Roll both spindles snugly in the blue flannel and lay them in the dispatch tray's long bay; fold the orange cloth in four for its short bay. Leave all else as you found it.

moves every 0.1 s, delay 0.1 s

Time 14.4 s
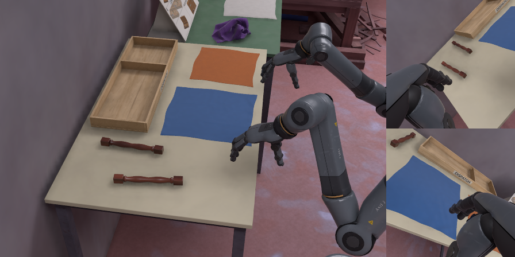C541 R574743598501600500408501539096t517487622i529606624m506607625r482607621e665748574 L541723484500600501592500461096t517513622i529394623m506393625r482393621e600747437

hold
B500500497
B501500489
B502500478
R501500501 B502500466
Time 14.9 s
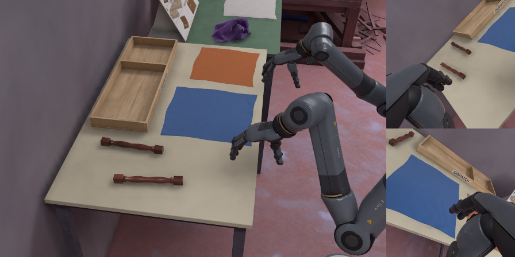C541 R576742600501600500409501541096t517487622i529606624m506607625r482607621e666748574 L541723486500600501591500460096t517513622i529394623m506393625r482393621e600747438

L500500502 B502500456
B503500447
R501500501 L501499501 B504500440
B505500434
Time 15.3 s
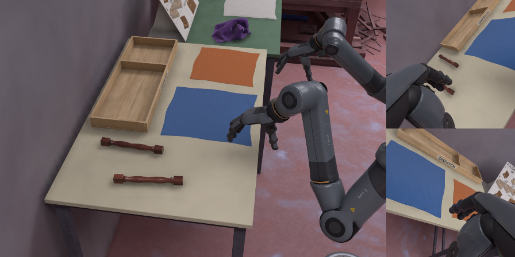C541 R591742612501600500415501553096t517487622i529606623m506607625r482607621e676748574 L540723505500600501585500447096t517513622i529394623m506393625r482393621e593747447

L500500501 B505500428
R501500500 B505500424
B505500421
B505500420
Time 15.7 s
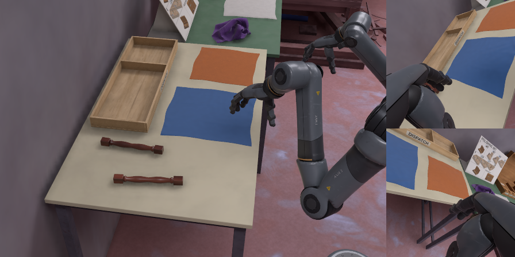C541 R618743627501600499429501570096t517487622i529606623m506607625r482607621e692748572 L545723533501600501571500430096t517513622i529394623m506393625r482393621e584747465

B505500420
R500500500 L500500500 B505500422
B505500425
B505500431
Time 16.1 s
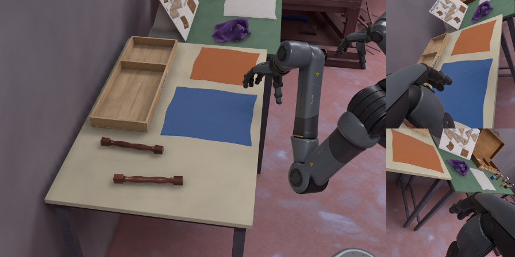C541 R650743636500600499447501585096t517487622i529606623m506607625r482607621e709748564 L557723562501600500553500415096t517513622i529394623m506393625r482393621e578747486

B504500437
B504500445
B503500454
R499500500 L499500499 B503500464
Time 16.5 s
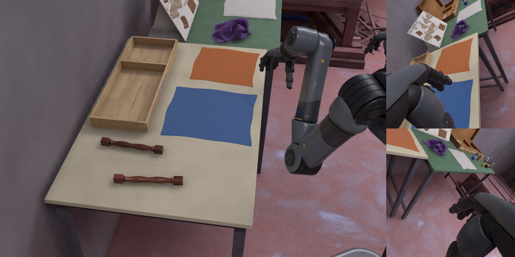C541 R675743637500600499463501593096t517487622i529606623m506607625r482607621e721748556 L571723582501600500537500407096t517513622i529394623m506393625r482393621e578747504

R498500500 B502500474
L499500499 B501500485
R498499500 L499500499 B501500495
R499499499 B507500500
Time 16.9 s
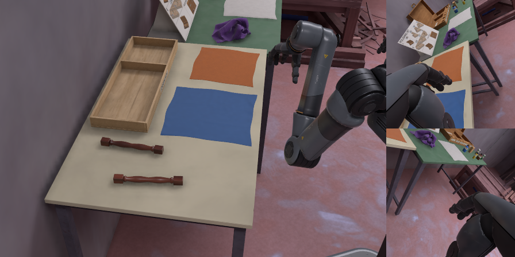C541 R685743637500600499470501595096t517487622i529606623m506607625r482607621e726748551 L576723588501600500530500405096t517513622i529394623m506393625r482393621e579747512

L499500499 B517500501
B528500500
B539500499
B548500498
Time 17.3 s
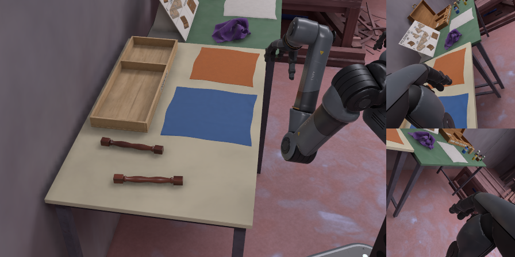C541 R681742644500600500470500595096t517487622i529606623m506607625r482607621e723748558 L573723595501600501530500405096t517513622i529394623m506393625r482393621e577747518

B554500498
B559500498
B564500498
B566500498
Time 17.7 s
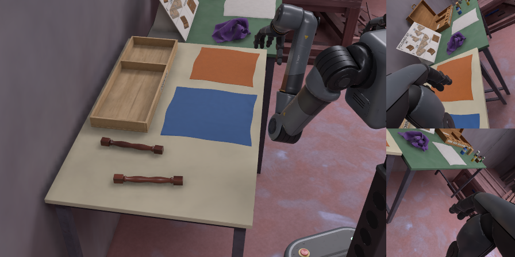C541 R674742668500600499470501595096t517487622i529606623m506607625r482607621e717748580 L566723619501600501530500405096t517513622i529394623m506393625r482393621e570747540

B567500499
B565500499
B562500499
B557500499
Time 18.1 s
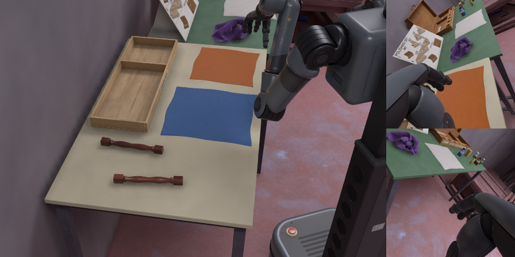C541 R666743696500600499470501595096t517487622i529606623m506607625r482607621e708748607 L558723648501600500530500405096t517513622i529394623m506393625r482393621e561747568

B551500499
B542500499
B533500500
B523500500
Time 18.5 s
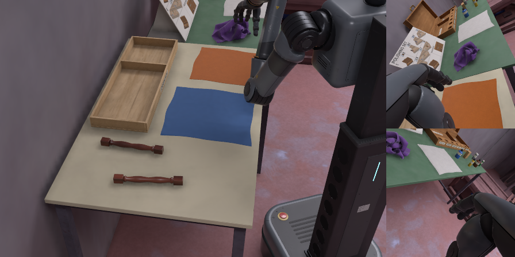C541 R660743716500600499470501596096t517487622i529606623m506607625r482607621e702748628 L552724668501600500530500404096t517513622i529394623m506393625r482393621e555747590

B512500500
B504500502
B500500509
B500500519
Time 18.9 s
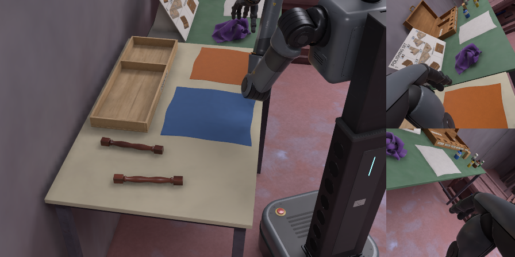C541 R659743720500600499470501596096t517487622i529606623m506607625r482607621e700748635 L551723672501600500530500404096t517513622i529394623m506393625r482393621e553747596

R499500500 B502500530
L498501501 B503500539
R497501501 B503500547
L499500499 B504500553
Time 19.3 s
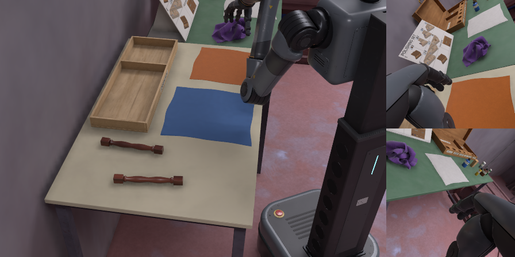C541 R645743722500600499462501592096t517487622i529606623m506607625r482607621e695748640 L542723664501600500538500408096t517513622i529394623m506393625r482393621e551747590

R500499499 B505500560
B505500565
R499500501 L499500500 B505500571
B505500575
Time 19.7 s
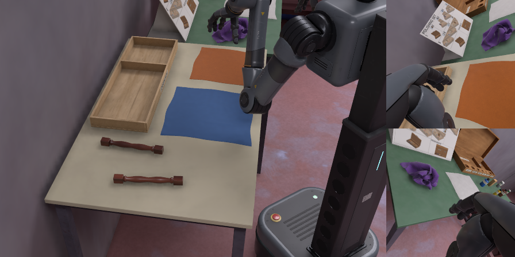C541 R618743723500600499445501584096t517487622i529606623m506607625r482607621e682748651 L527723647501600501555500416096t517513622i529394623m506393625r482393621e550747577

B505500579
B506500581
B506500582
L500500500 B506500582
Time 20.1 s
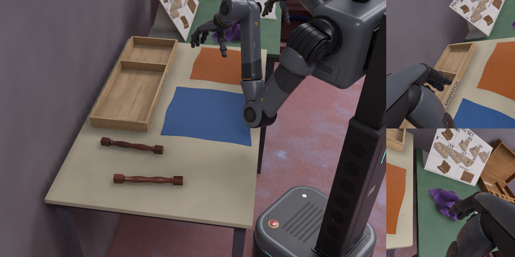C541 R583743717501600499427501568096t517487622i529606623m506607625r482607621e663747663 L513723622501600501573500432096t517513622i529394623m506393625r482393621e552747559

B506500581
B506500579
B505500576
B505500571
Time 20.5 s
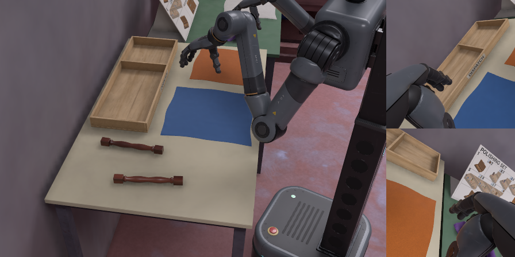C541 R550743703501600499413501549096t517487622i529606623m506607625r482607621e641747669 L505723593501600501587500451096t517513622i529394623m506393625r482393621e558747542

B505500565
B504500559
B503500552
B503500544
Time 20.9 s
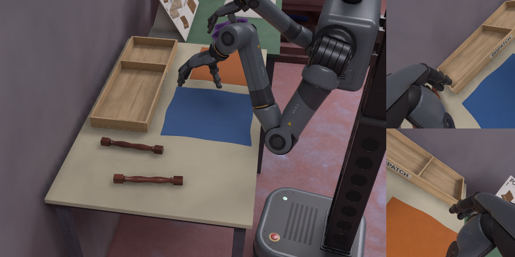C541 R527743686501600500405501531096t517487622i529606623m506607625r482607621e622747670 L504723570500600501595500469096t517513622i529394623m506393625r482393621e566747529

L501500501 B503500534
R501500501 B502500525
B501500517
R502500502 L500499502
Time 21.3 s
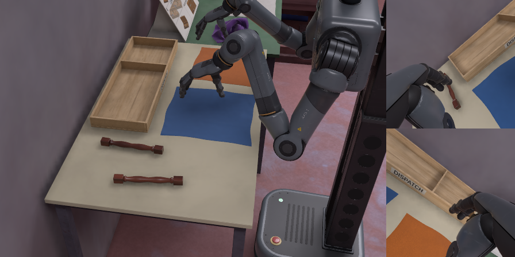C541 R517743676501600500402501522096t517487622i529606623m506607625r482607621e612747669 L505723558500600501598500478096t517513622i529394623m506393625r482393621e571747523

L500499501
hold
hold
hold
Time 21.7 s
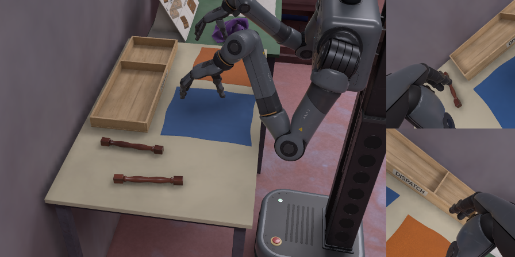C541 R516743676501600500402501521096t517487622i529606623m506607625r482607621e611748669 L505723557500600501598500479096t517513622i529394623m506393625r482393621e572747522

hold
hold
R499498499t500504501i500496501m500496500r500496500 L494505493500493500500t500496501i500504501m500504500r500505500
R497497497t500509502i499491501m500490500r501490500 L487510487500485501500t500491502i499509501m500510500r501510500
R496496496t500510501i499489501m500488500r501488500 L484512485499482501500t500490501i499511501m500512500r501512500
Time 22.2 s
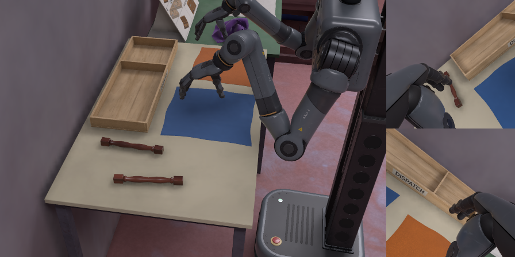C541 R516742676501600500402501521096t517488622i529605624m506606625r482606621e610747669 L504724556500600501598500483096t517512622i529395624m506394625r482394621e572747522

R496496496499499501500t500512501i499488500m500488500r501489500 L484512484499482500500t500488501i499512500m500512500r501512500
R497496497t500512500i499488500m500488500r501488500 L485512484500482500500t500488500i499512500m500512500r501512500
R497496497t500502500i501500500m500499500r501494500 L485512485500483501500t500489500i499511500m500512500r501512500
R497496497500500501500t500511500i500495500m500497500r501494500 L485512485499483501500t500489500i499512500m500512500r501512500
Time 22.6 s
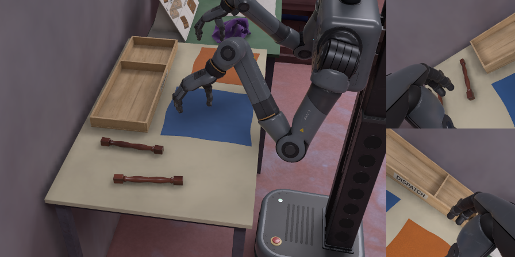C541 R515741674500600499402500520071t517502624i527589625m506591625r483591621e609747669 L497729550500600501600500510071t517498624i527411625m506409625r484410621e573747521

R497496497t500502500i500498500m500498500r500498500 L485512485499482501500t500490500i500505500m500506500r500505500
R497496497t500503500m500495500r500498500 L485512485499482501500t500497500i500505500m500505500r500505500
R497496497499500501500t500507500i500496500 L484512485499483501500t500498500i500503500m500504500
R497496497t501523497i499487499m500494499 L484512485499483501500t500502500i500501500m500501500
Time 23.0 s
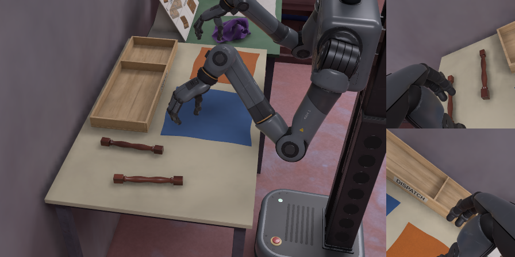C541 R513739673499600499402499520062t517508624i527586625m506587625r484586621e607747669 L490735543499600499593501536049t517486624i527420625m506420625r484420621e573747522

R497496496t500502500i500498500m500498500 L485511485500482501500t500491499i500505499m500502499
R496496496500499500500t500492500i500503500m500501500 L485511485500482500500t500498500i500501500m500501500
R496496497m500502500 L485512484499483500500t500493500i500504500m500503500
R497496497499499501500m500501500 L484512484499483501500t500501500i500498500m500500501
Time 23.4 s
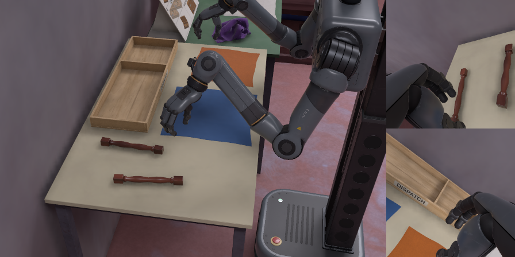C541 R512737671498600498402499520051t517515624i527582625m506584624r484586621e605746668 L483740536499600499580502559042t517482623i526425624m506423624r485422621e570746524

R497496496 L485512485499482501500
R497496496i500501500 L485511485499482501500i500498500m500499500
R497497497 L485512485500483501500
R497497497 L484512485500483501500e487494502
